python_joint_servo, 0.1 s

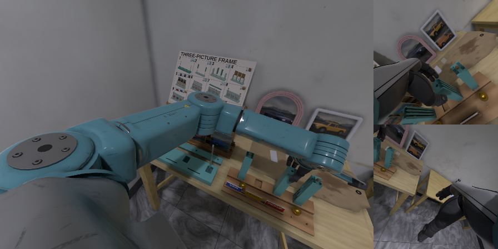R joints 63 90 -46 139 69 -73 53, 396 -334 283, 0 0 -100, 100 0 0, 96, tips 15 -12 123, 21 106 124, 4 106 125. L joints 85 15 -90 83 43 -86 93, 584 64 157, 0 0 -100, -93 -36 0, 50, tips 15 -14 124, 21 -79 125, 4 -79 125. Torso joints 318. Base. Head 51 39. Camera 119 66 605, 49 60 -63, 77 -64 0
right.servo_j([1.098, 1.566, -0.806, 2.430, 1.200, -1.274, 0.918])
right.gripper.move(0.096)
right.move_thumb(0.015, -0.012, 0.123)
right.move_index(0.021, 0.106, 0.124)
right.move_middle(0.004, 0.106, 0.125)
left.servo_j([1.492, 0.257, -1.578, 1.453, 0.744, -1.508, 1.617])
left.gripper.move(0.050)
left.move_thumb(0.015, -0.014, 0.124)
left.move_index(0.021, -0.079, 0.125)
left.move_middle(0.004, -0.079, 0.125)
torso.move(0.318)
base.move(0.000, 0.000, 0.000)
head.move(0.883, 0.688)

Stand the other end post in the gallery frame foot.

left.servo_j([1.432, 0.248, -1.601, 1.417, 0.689, -1.458, 1.636])
left.move_index(0.021, -0.080, 0.125)
left.move_middle(0.004, -0.080, 0.125)
